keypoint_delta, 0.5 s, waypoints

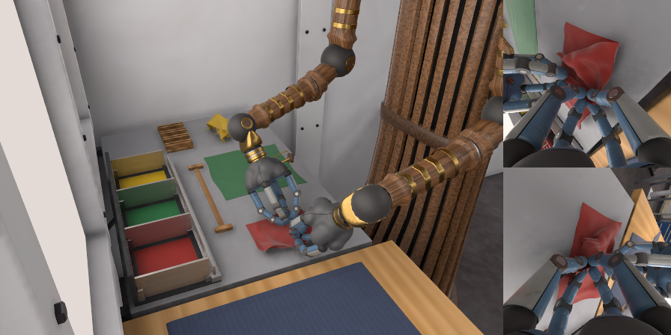R 82 771 937, 43 76 -49, -18 -47 -87, 10, tips 0 -13 179, 17 0 179, 0 17 179, -16 3 179. L 118 771 858, -43 75 49, 88 47 6, 7, tips 0 13 179, 17 0 179, 0 -14 179, -16 -3 179. Base. Camera 794, -1 54 84, 100 2 0

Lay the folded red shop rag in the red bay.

R499501502498496491502506509t500510500i490500500m500490499r504497499 L502502499494498500505504500t500498500i491500500m499504500r509503500 B500500500
